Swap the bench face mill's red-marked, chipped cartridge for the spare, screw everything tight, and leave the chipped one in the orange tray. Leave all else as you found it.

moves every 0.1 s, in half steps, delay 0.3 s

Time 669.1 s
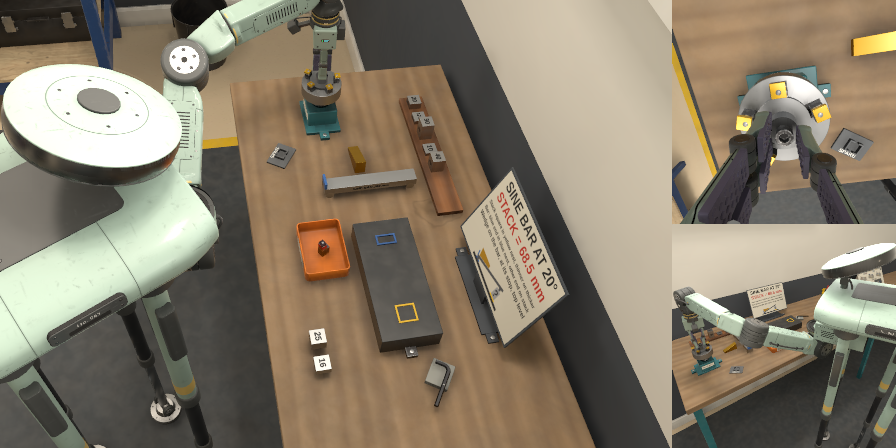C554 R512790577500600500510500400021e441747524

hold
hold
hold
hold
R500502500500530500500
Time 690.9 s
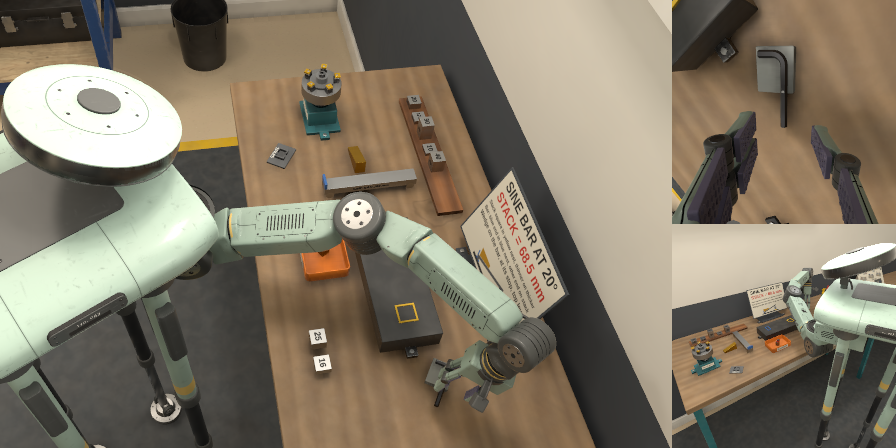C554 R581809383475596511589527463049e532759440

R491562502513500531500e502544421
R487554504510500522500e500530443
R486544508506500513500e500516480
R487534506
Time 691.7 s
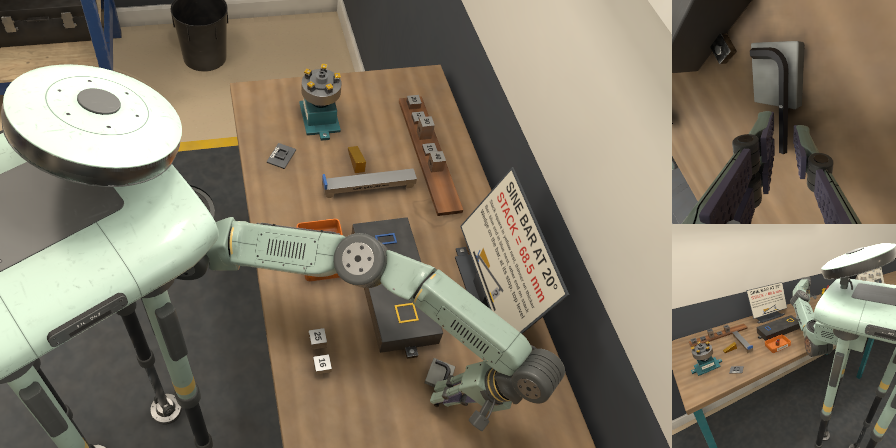C554 R578825384454587519580550467017e533768427

hold
R500502500500500500482
hold
hold
hold
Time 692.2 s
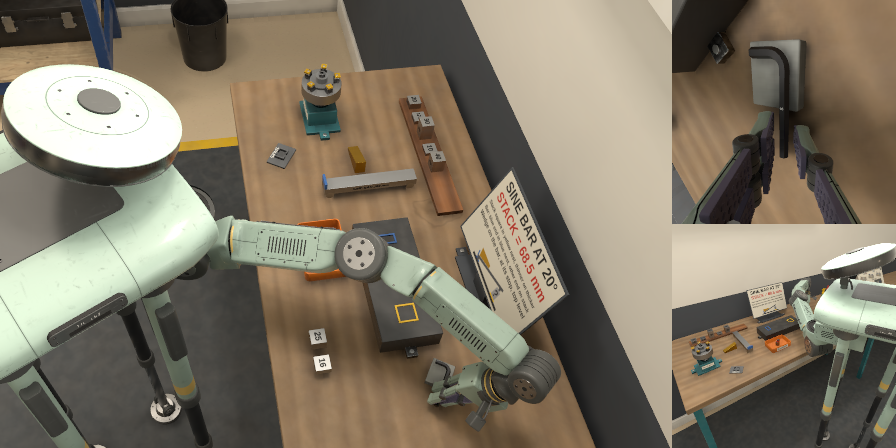C554 R577825384454587519580550466017e533768428

hold
hold
hold
hold
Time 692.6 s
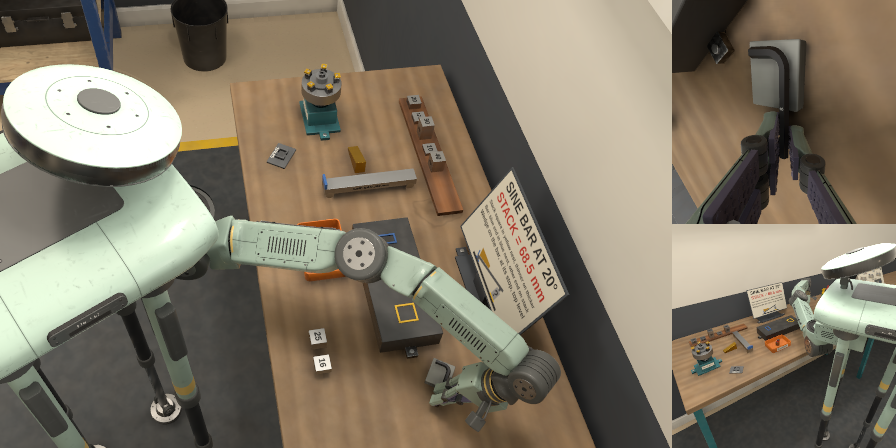C554 R577825384454587519580550467007e533768428

R500482500
R500454500499498496500
R500420500496492487500
R502394502492486478500
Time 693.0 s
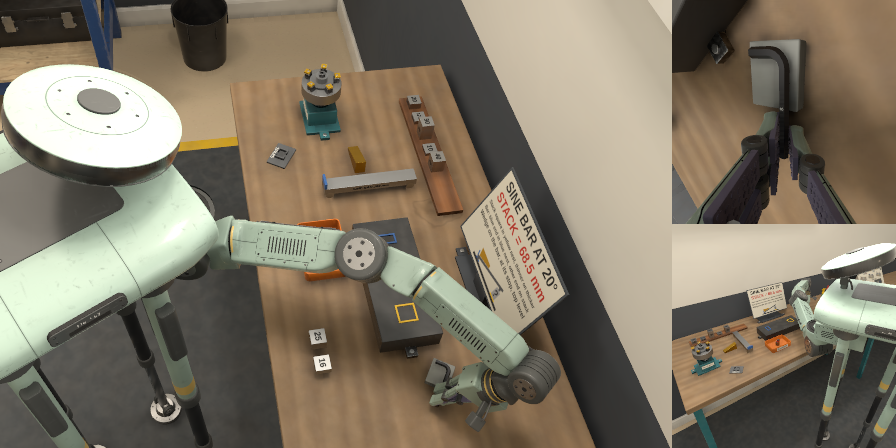C554 R577824384454587519580550467007e533768427

R496392520491482474500
R485404548491480472500e463408613
R474422576491480472500e463434646
R466442597492482476500e465472658
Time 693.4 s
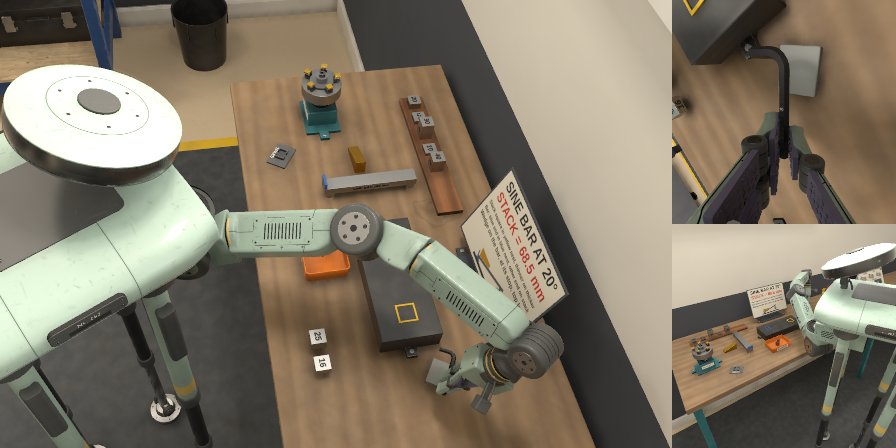C554 R577805386466593511589536472007e530752438

R466460606495486481500e466508652
R466468610497488481500e466528640
R463468613497486481500e449520631
R465470613497486481500
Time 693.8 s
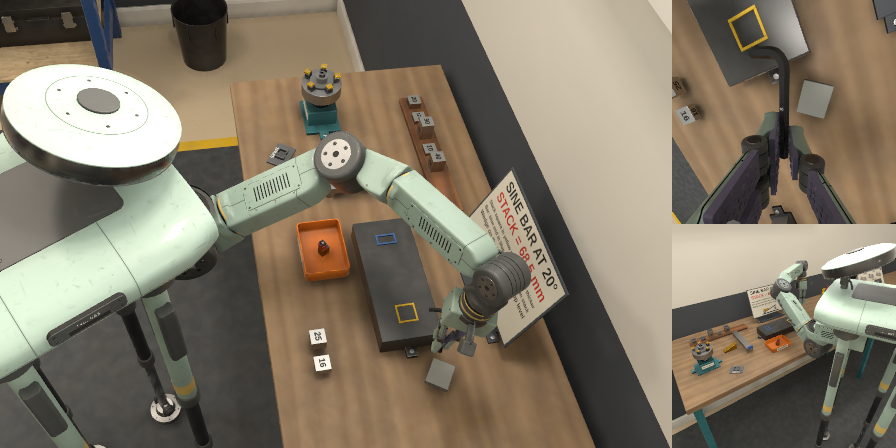C554 R571791404484599503597516483007e521744470

R463472613499488482500e420496605
R463472611499488482500e427518598
R465474612499486482500e422524591
R464476615499486482500
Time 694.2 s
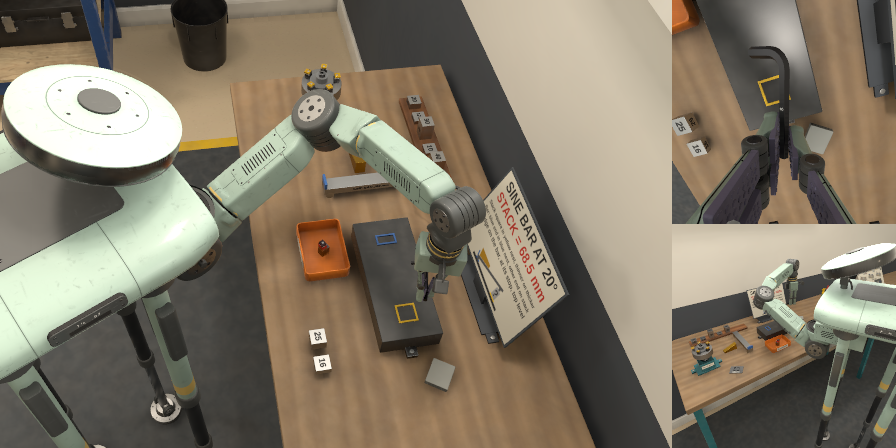C554 R563785428499600500600501492007e507746496

R463476613502486480500
R463478611502486478500
R464480615502484478500
R464482615502484478500e385518552
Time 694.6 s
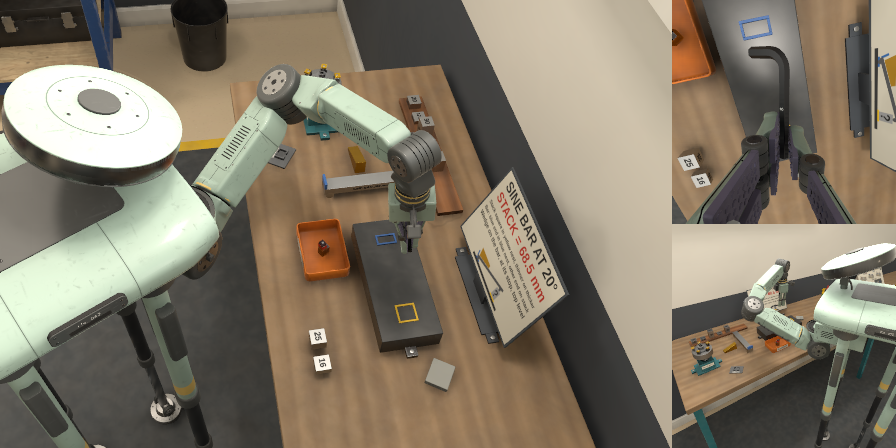C554 R555779452515599500599485502007e488749514

R462484617504484476500e380522543
R460486615505484474500
R463490613504484476500
R464490615507482475500
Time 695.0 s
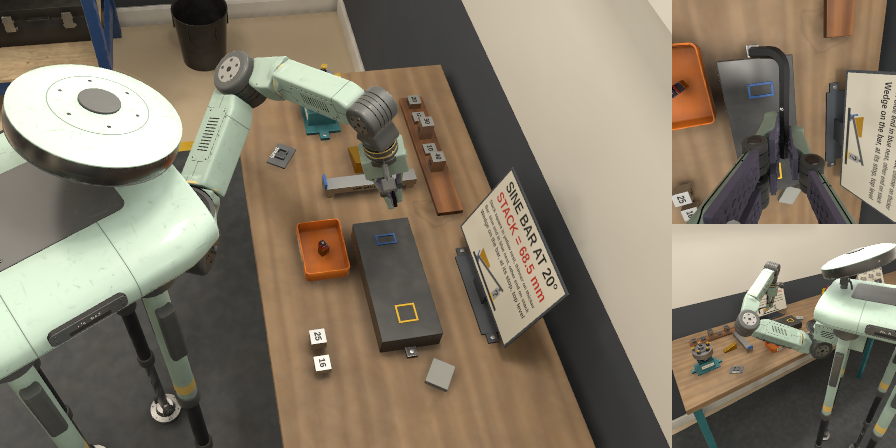C554 R547775477532595504594468513007e463754526

R462492615509482475500
R462494615509482473500
R462496615509482473500
R463496613509482473500
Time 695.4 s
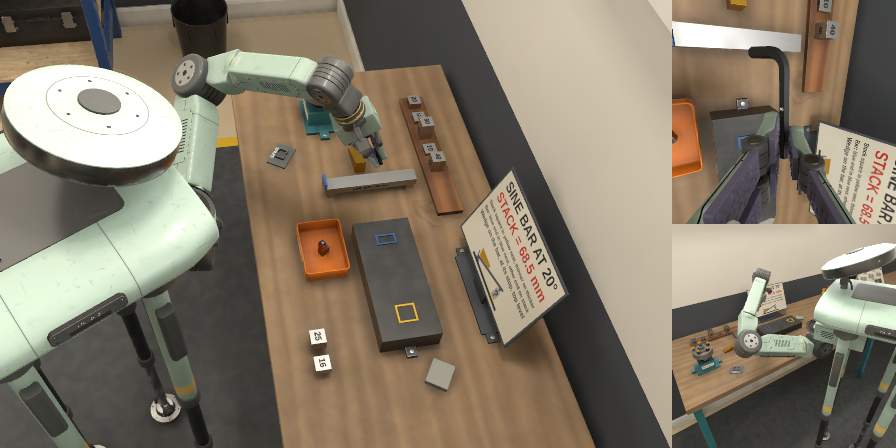C554 R539773502548587513584450522007e441765531

R463498613511482474500
R462498617513480474500e431576489
R460498617513480474500
R463498611515482474500
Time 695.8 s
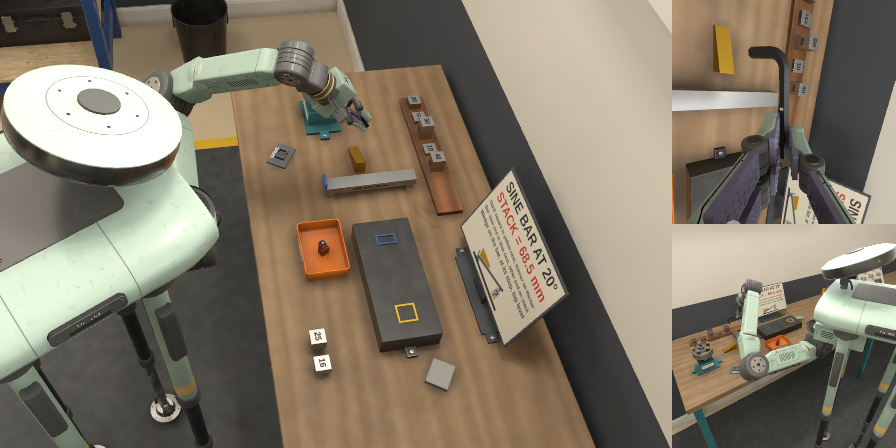C554 R532772526562574525568433528007e422779531

R463506611515482474500
R465518601514482478500
R474532575511486484500
R489542537
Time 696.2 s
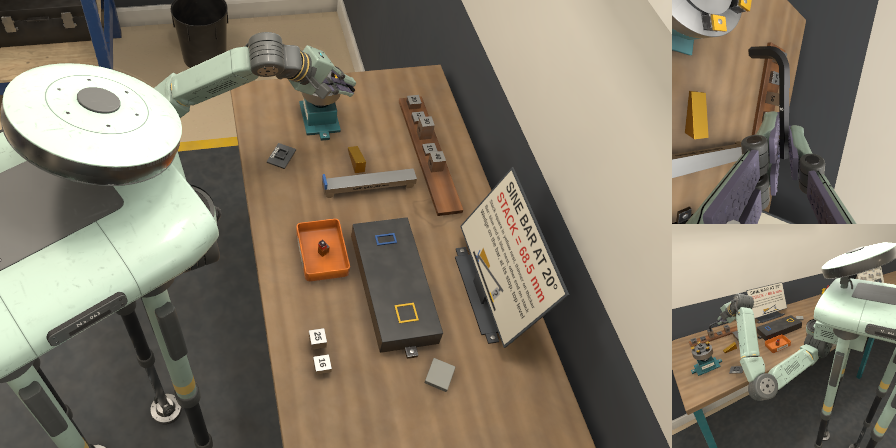C554 R523772551571558541550418529007e411795527

R499540508502498498500
R502534500
R500522500
hold
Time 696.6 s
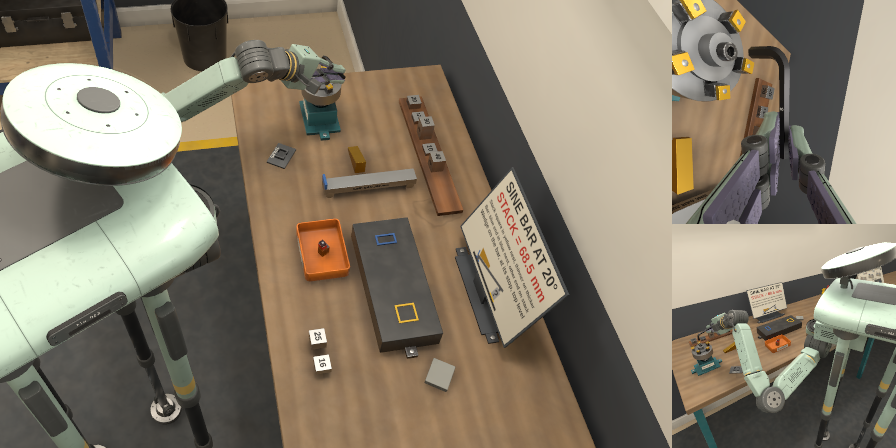C554 R520780561572550548541413528007e406807523

hold
hold
hold
R502502498
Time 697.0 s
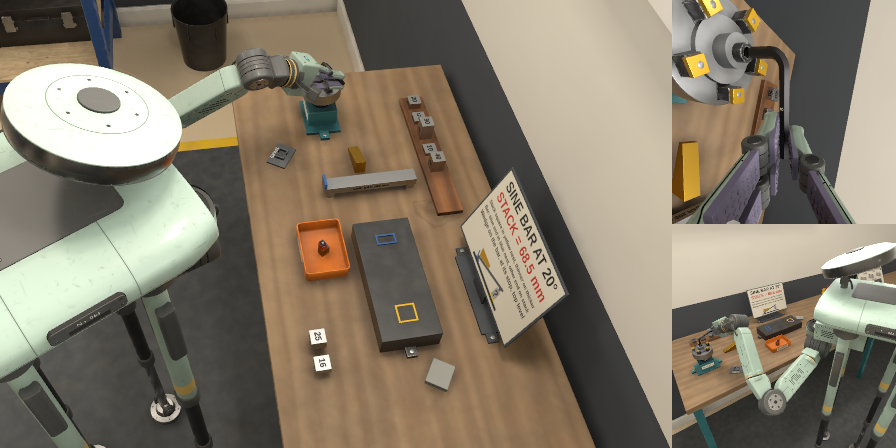C554 R520783561572550548542413528007e406809522

hold
R502502500
R502502500
R500504500
hold
R498502502
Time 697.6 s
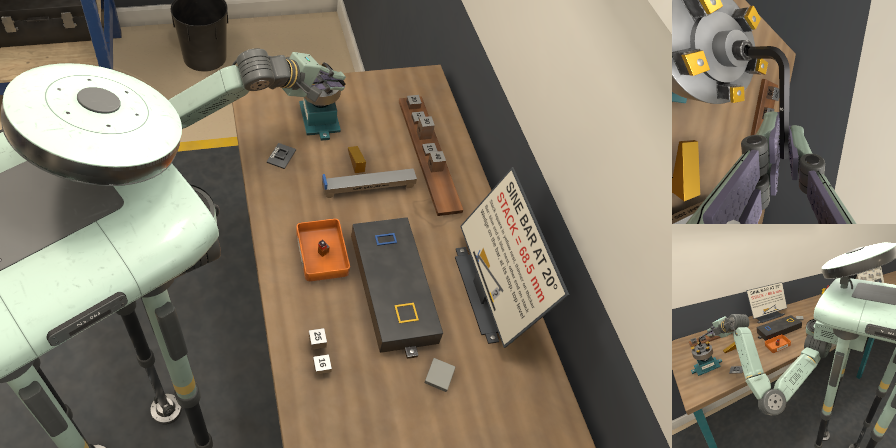C554 R520783561572550548542413528007e406809522

R498502502
R498502500
R498502498
R501502496
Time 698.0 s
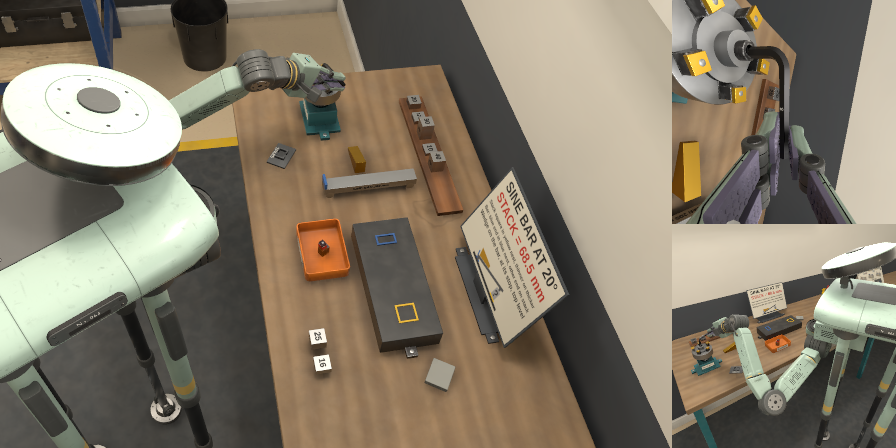C554 R520784561572550548542413528007e406809522

hold
R503502496
R504502499
hold
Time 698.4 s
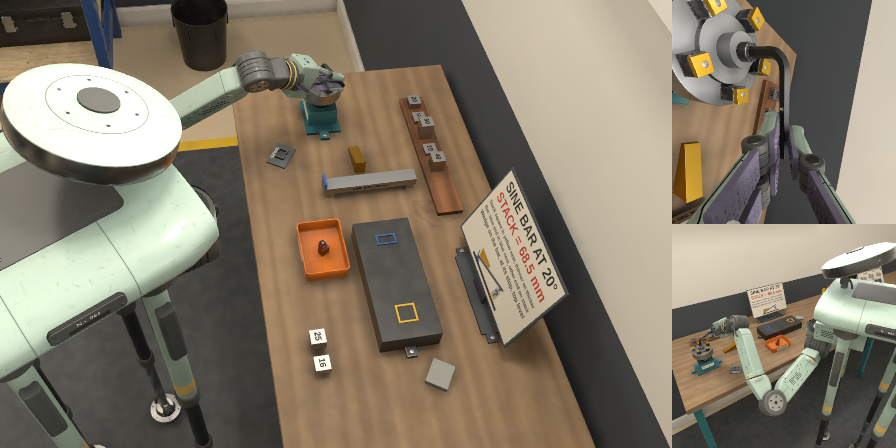C554 R520784561572550549542413527007e406810522

R504500501
R504502503
R502502502
R498502502
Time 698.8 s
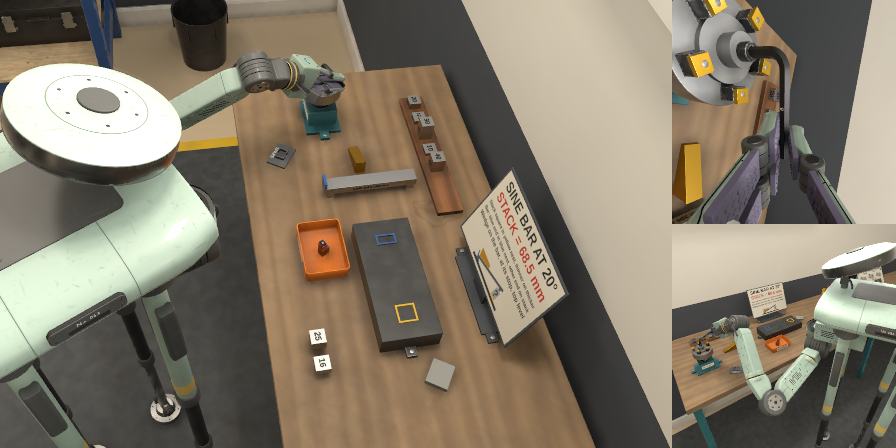C554 R520784561571550549542413527007e406809522

R498502500
R498502500
R498500498
R499500496
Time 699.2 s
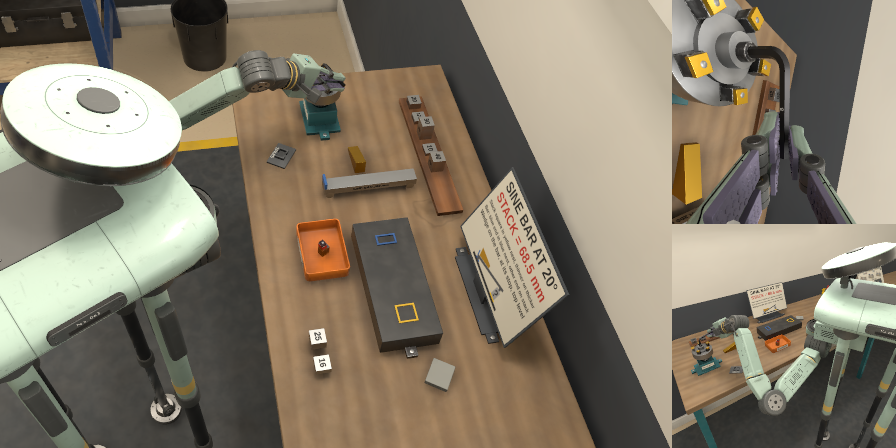C554 R520785561572550549542413528007e406810522

R501500494
R503500494
R505500495
R507502497
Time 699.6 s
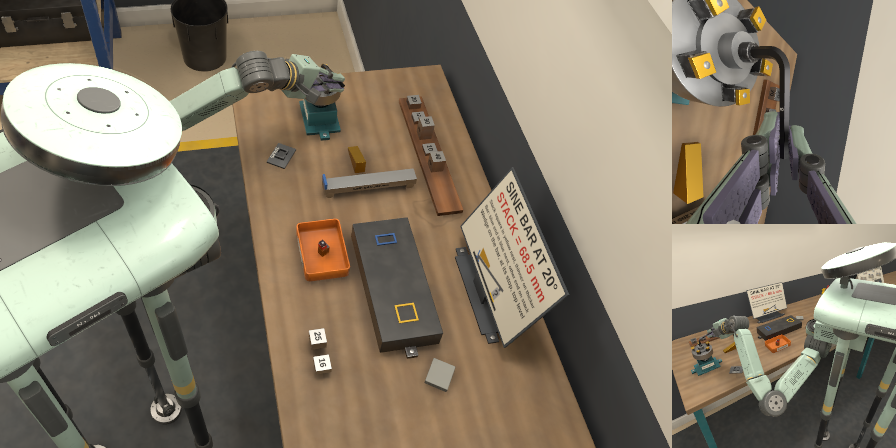C554 R520785561572550549542413527007e405810522

R506502499
R504500501
R502502500
R500502498
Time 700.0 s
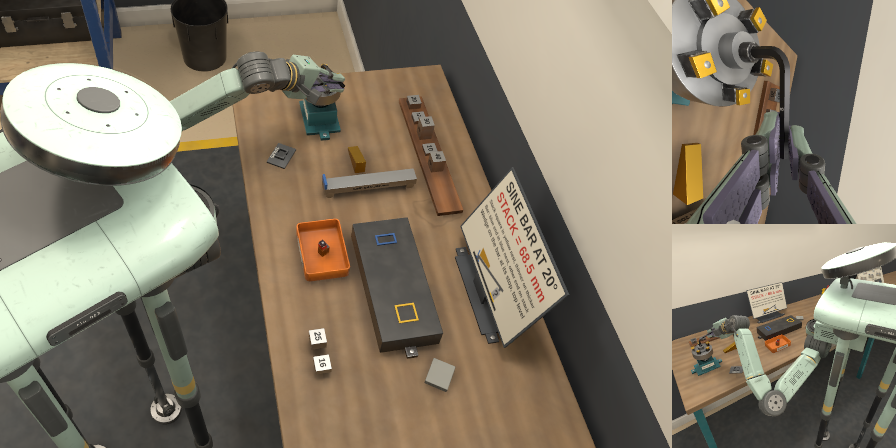C554 R520785561571550549542413528007e406810522

hold
hold
hold
R500502498
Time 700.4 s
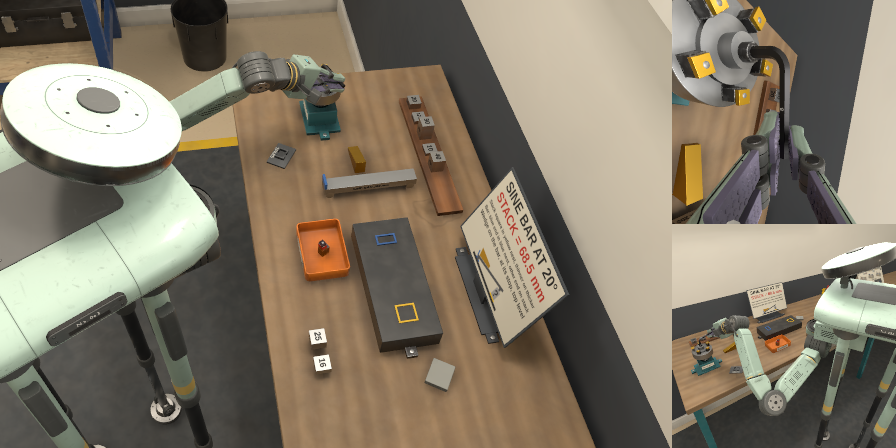C554 R520785561572550549542413527007e406810522

hold
R500500498
hold
R497500495498508500500
R487500492498522500500
R481500490498532500500
